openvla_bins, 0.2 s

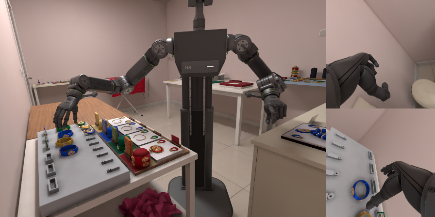R -402 65 781, -12 98 14, -4 13 -99, 81, tips 13 -10 103, 18 89 104, 3 90 105, -11 90 102, -24 88 86. L 398 60 671, -6 99 -10, 28 11 95, 32, tips 13 -9 91, 13 -70 92, 6 -37 62, -8 -34 55, -18 -33 49. Base. Camera 378, -5 -96 -27

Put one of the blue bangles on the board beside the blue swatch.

125 141 129 135 130 120 255 128 128 128 128 128 128 128 128 128 128 128 128 128 128 128 128 128 128 128 128 128 99 128 128 128 128 128 128 128 128 128 128 128 128 128 128 128 128 128 128
